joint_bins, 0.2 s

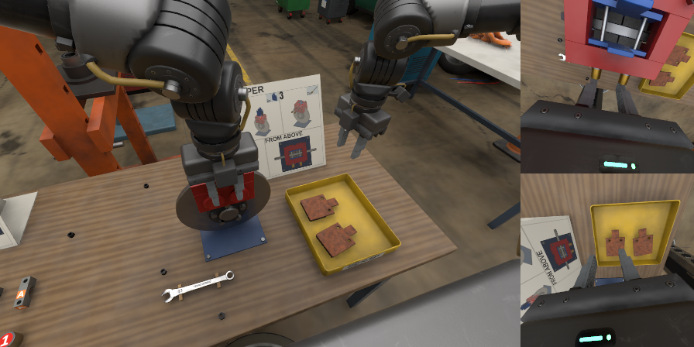R joints 124 47 -125 113 -73 17 -131, 476 -360 215, 1 0 -100, -98 -20 -1, 40. L joints 126 -6 -106 108 -60 29 27, 388 -39 258, -2 0 -100, 2 -100 0, 33. Torso joints 703. Base. Camera 119 -22 617, 63 -19 -75, -29 -96 0

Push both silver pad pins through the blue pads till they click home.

128 128 128 128 128 128 128 92 128 129 130 132 128 127 131 78 128 128 128 128
